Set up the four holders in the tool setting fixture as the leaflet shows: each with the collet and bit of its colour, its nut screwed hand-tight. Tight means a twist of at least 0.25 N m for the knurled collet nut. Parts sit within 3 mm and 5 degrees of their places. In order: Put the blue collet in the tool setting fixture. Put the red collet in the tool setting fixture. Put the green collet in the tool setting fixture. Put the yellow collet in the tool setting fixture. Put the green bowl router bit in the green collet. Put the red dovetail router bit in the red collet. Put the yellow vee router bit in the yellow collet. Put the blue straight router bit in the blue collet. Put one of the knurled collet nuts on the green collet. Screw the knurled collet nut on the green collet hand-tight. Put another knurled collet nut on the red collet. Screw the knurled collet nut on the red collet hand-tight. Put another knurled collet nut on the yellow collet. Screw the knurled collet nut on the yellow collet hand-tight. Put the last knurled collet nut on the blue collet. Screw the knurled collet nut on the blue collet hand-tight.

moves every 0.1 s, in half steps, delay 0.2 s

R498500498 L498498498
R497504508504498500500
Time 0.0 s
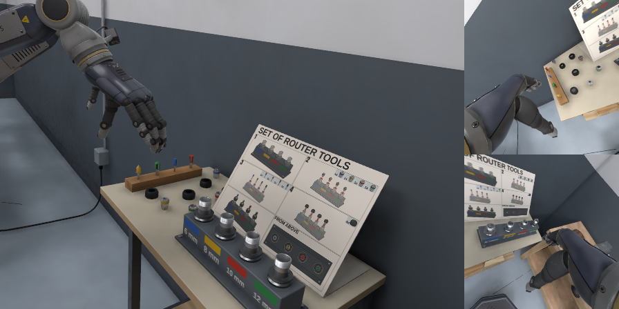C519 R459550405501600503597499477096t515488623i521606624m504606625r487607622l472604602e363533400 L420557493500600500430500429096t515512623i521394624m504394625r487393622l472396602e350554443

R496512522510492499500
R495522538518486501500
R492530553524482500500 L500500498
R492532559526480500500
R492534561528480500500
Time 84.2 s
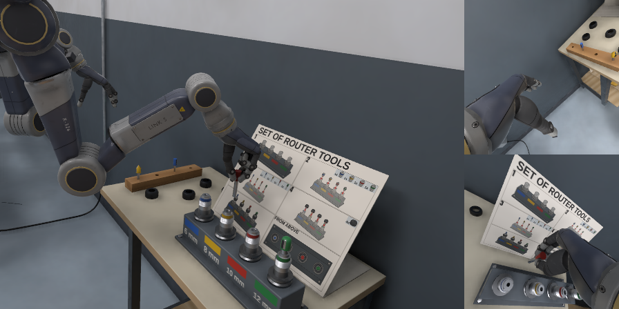C519 R515581441500600500592500540003t515537624i524556625m506553625r490543556l478542551e432575420 L386575561500600500411500454096t515512623i521394624m504394625r487393622l472396602e356578500

R523488400500522500500
R518492415500522500500
R511498431498518500500
R507508451498514500500
R504514468500510500500
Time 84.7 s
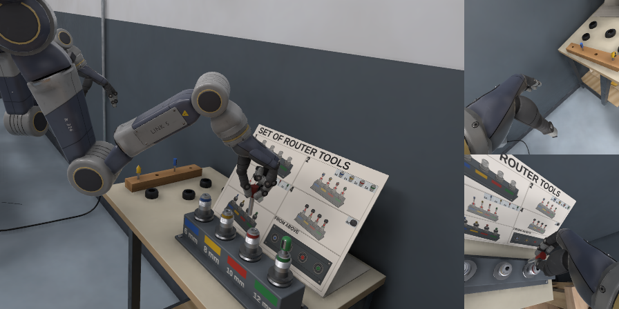C519 R522578415500600501598500521003t515537624i524556625m506553625r490543556l478542551e438574419 L386575561500600500411500454096t515512623i521394624m504394625r487393622l472396602e356578500

R501510484500506498500
hold
hold
hold
hold
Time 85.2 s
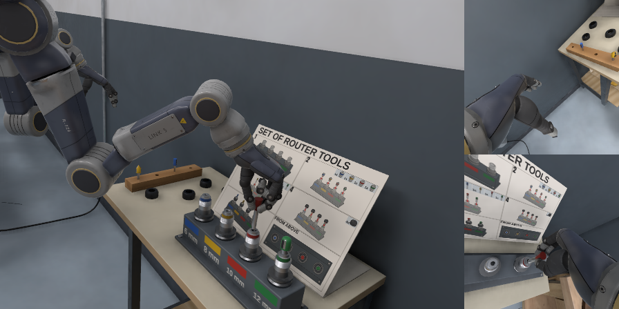C519 R523580409500600500599500514003t515537624i524556625m506552625r490543556l478542551e437574418 L386575561500600500411500454096t515512623i521394624m504394625r487393622l472396602e356578500

hold
hold
R496500500
R496500502
hold
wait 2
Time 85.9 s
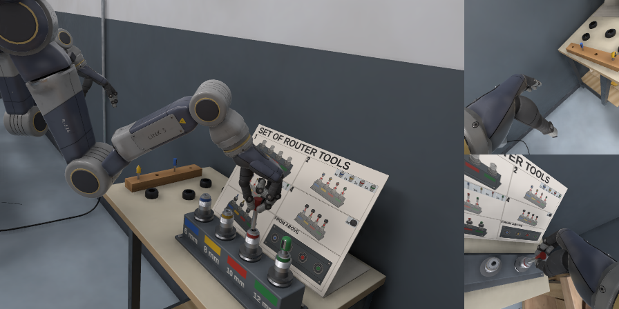C519 R523580410500600500599500515003t515537624i524556625m506553625r490543556l478542551e437574418 L386575561500600500411500454096t515512623i521394624m504394625r487393622l472396602e356578500

R500500498
R502500498
R500502498
R498504498
R498506498
R498508500
R498512500
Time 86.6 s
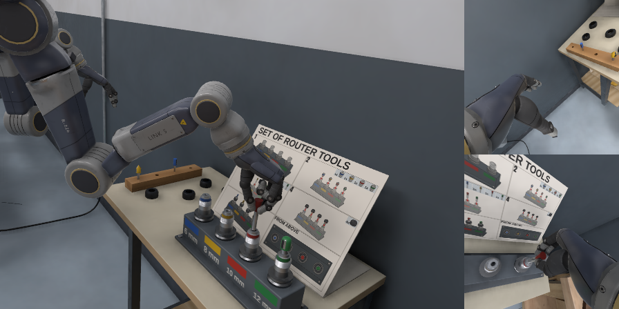C519 R523581409500600500599500515003t515537624i524556625m506552625r490543556l478542551e436574418 L386575561500600500411500454096t515512623i521394624m504394625r487393622l472396602e356578500

R496516500
R496522498
R496526498
R496522500
R496518500
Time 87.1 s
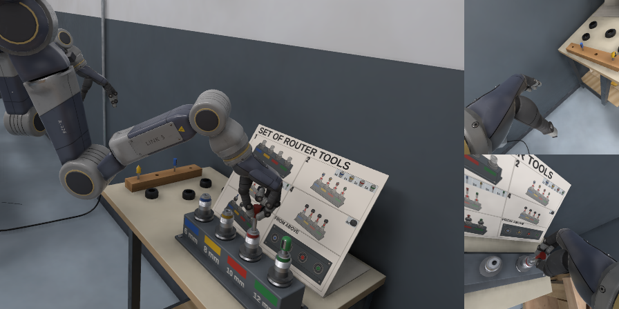C519 R523586409500600500599500515003t515537624i524556625m506552625r490543556l478542551e433576417 L386575561500600500411500454096t515512623i521394624m504394625r487393622l472396602e356578500

R498512500
R498506500
hold
hold
Rt502511496i498491497m500496498
